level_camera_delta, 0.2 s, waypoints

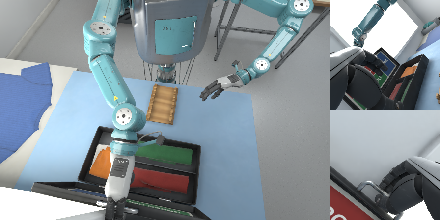R -94 486 -20, -10 81 -57, -13 -58 -80, 13, tips 16 37 122, 21 62 124, 5 68 125. L 207 605 385, -52 81 -27, 72 59 37, 70, tips 15 -5 124, 21 -89 125, 4 -89 126. Base. Camera 1683, 3 89 46, 100 -3 0

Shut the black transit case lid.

R495501501500501499487t503522490i499485495m499488496 L499500500500500500499t500500500i500500500m500500500 B500500500
